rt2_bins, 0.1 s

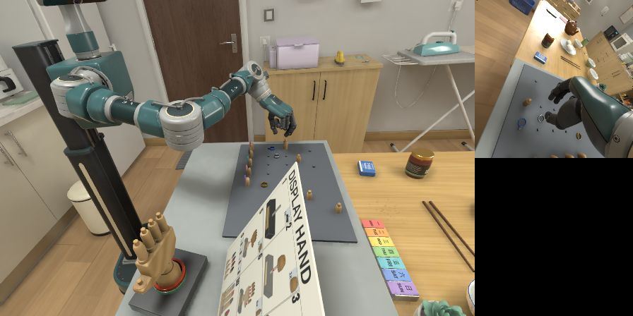R 654 -82 105, 0 -1 -100, 89 -46 0, 26, tips 15 27 124, 24 67 126, 6 67 126, -10 40 66, -21 39 60. Base. Camera 498 -838 513, -1 83 -55, 100 -5 -9

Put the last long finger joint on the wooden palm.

0 133 136 121 128 128 128 187 128 128 128 128 128 128 128 128 128 128 128 128 128 128 128 128 128 128
